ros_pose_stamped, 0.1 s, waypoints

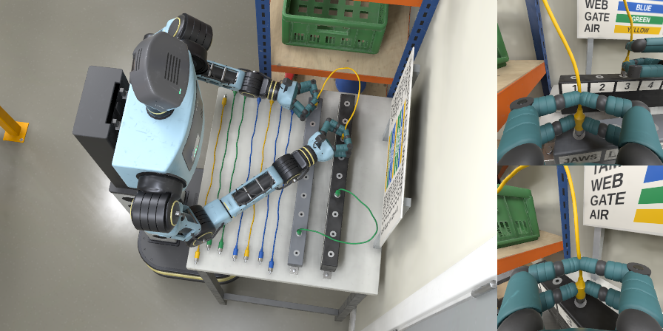R 519 149 131, 75 66 -5, 67 -75 2, 0, tips 19 -5 106, 19 5 107, -19 11 109, -19 -10 105. L 429 249 76, 99 -13 -6, -13 -99 1, 0, tips 19 5 106, 19 -5 108, -19 -12 109, -19 10 105. Base. Camera 406 -585 1849, -9 32 -94, 99 14 -4
right_pose: {position: {x: 0.5185, y: 0.1487, z: 0.1312}, orientation: {x: -0.675, y: -0.263, z: -0.646, w: 0.240}}
right_gripper: {position: 0.0000}
right_thumb: {thumb_x: 0.0186, thumb_y: -0.0048, thumb_z: 0.1061}
right_index: {index_x: 0.0186, index_y: 0.0048, index_z: 0.1066}
right_middle: {middle_x: -0.0186, middle_y: 0.0115, middle_z: 0.1090}
right_ring: {ring_x: -0.0186, ring_y: -0.0102, ring_z: 0.1055}
left_pose: {position: {x: 0.4291, y: 0.2494, z: 0.0763}, orientation: {x: 0.726, y: -0.044, z: 0.685, w: 0.046}}
left_gripper: {position: 0.0000}
left_thumb: {thumb_x: 0.0186, thumb_y: 0.0049, thumb_z: 0.1060}
left_index: {index_x: 0.0186, index_y: -0.0048, index_z: 0.1076}
left_middle: {middle_x: -0.0186, middle_y: -0.0118, middle_z: 0.1094}
left_ring: {ring_x: -0.0186, ring_y: 0.0098, ring_z: 0.1054}
base: {forward: 0.0000, left: 0.0000, turn_left: 0.000}

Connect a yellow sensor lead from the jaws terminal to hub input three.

right_pose: {position: {x: 0.5175, y: 0.1487, z: 0.1196}, orientation: {x: -0.676, y: -0.263, z: -0.645, w: 0.240}}
right_thumb: {thumb_x: 0.0180, thumb_y: 0.0069, thumb_z: 0.0949}
right_index: {index_x: 0.0186, index_y: -0.0126, index_z: 0.0886}
right_middle: {middle_x: -0.0186, middle_y: -0.0102, middle_z: 0.0869}
right_ring: {ring_x: -0.0186, ring_y: 0.0080, ring_z: 0.0883}
left_pose: {position: {x: 0.4276, y: 0.2488, z: 0.0658}, orientation: {x: 0.725, y: -0.039, z: 0.686, w: 0.051}}
left_thumb: {thumb_x: 0.0187, thumb_y: -0.0060, thumb_z: 0.0957}
left_index: {index_x: 0.0186, index_y: 0.0143, index_z: 0.0872}
left_middle: {middle_x: -0.0186, middle_y: 0.0100, middle_z: 0.0871}
left_ring: {ring_x: -0.0186, ring_y: -0.0077, ring_z: 0.0897}
base: {forward: 0.0009, left: 0.0003, turn_left: 0.000}
